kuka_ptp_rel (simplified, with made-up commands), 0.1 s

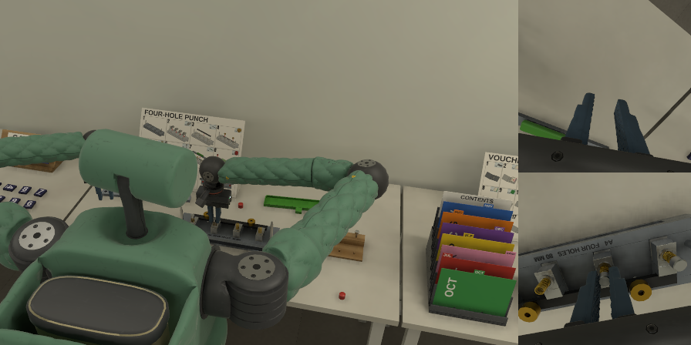R joints 87 27 -102 110 -98 78 -95, 664 32 91, 1 1 -100, 0 100 1, 12. L joints 102 74 -110 125 87 -81 71, 603 393 172, 0 -1 -100, -34 94 -1, 26. Torso joints 668. Base. Camera -670 -395 1296, 79 16 -59, 21 -98 2

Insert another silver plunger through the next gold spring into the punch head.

R: PTP_REL {A1 0.00, A2 0.06, A3 -0.01, A4 0.02, A5 0.11, A6 0.08, A7 -0.07}
R: GRIP(22.4)
